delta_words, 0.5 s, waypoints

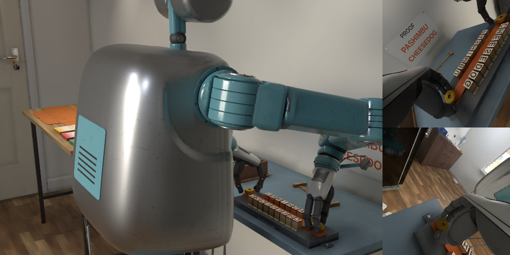R 309 541 1140, -2 100 -2, -64 -3 -77, 34, tips 15 22 124, 24 71 126, 6 71 125. L 161 541 1392, 2 100 0, -98 2 -19, 34, tips 15 -22 124, 24 -71 125, 6 -71 126. Base. Camera 589, -1 24 97, 100 3 0

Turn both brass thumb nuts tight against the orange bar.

R left 1 ccw 27 close 25t500508499i500492499m500494499 L right 2 down 1 ccw 28 close 24t500493500i499505500m500506499 B500500500
